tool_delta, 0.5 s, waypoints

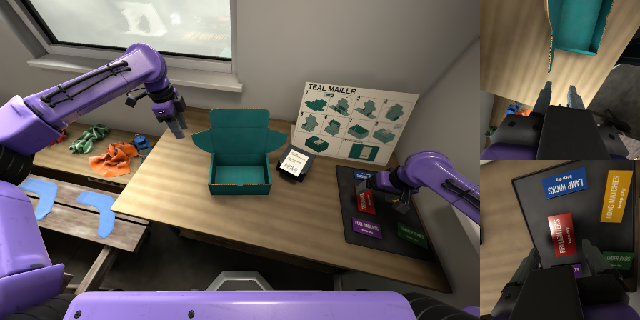R 466 553 283, 5 98 17, 96 0 -27, 85. L -196 397 434, 13 99 -1, 0 -2 -100, 33. Base. Head 0 52. Camera 635, 0 79 62, 100 0 0

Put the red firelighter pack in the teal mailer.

R500507561 L500500500500500500500 B500500500
